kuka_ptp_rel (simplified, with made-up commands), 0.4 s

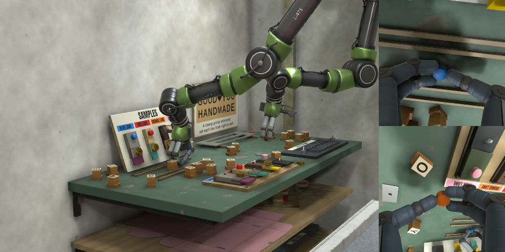R joints -55 5 92 -29 -107 -56, 362 105 78, 9 23 -97, -32 93 19, 10, tips 0 -14 129, 12 13 130, -12 13 131. L joints 16 28 45 35 -86 68, 593 307 5, 0 5 -100, 0 -100 -5, 10, tips 0 14 129, 12 -13 130, -12 -14 130. Torso joints 816. Base. Camera -493 1823 435, 56 -81 -16, -82 -57 -1

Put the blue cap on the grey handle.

R: PTP_REL {A1 -0.17, A2 7.50, A3 -9.41, A4 17.53, A5 -4.44, A6 33.51}
R: GRIP(0.0)
L: PTP_REL {A1 1.10, A2 -4.44, A3 17.26, A4 -4.23, A5 -14.94, A6 -7.78}
L: GRIP(0.0)
L: SET_middle({middle_x 0.0, middle_y 1.4, middle_z -0.2})
